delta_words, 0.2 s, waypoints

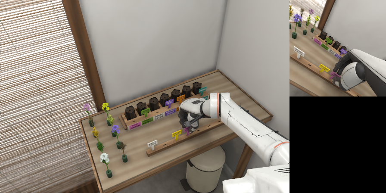R 134 823 659, -2 100 2, -39 -2 92, 15, tips 21 48 176, 34 85 178, 9 84 177, -14 57 93, -30 55 84. Base. Camera 918, -5 68 73, 100 8 0

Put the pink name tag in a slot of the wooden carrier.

R up 1 tipaway 0 close 10t500505500i500494500m500495500r500500500l500500500 B500500500
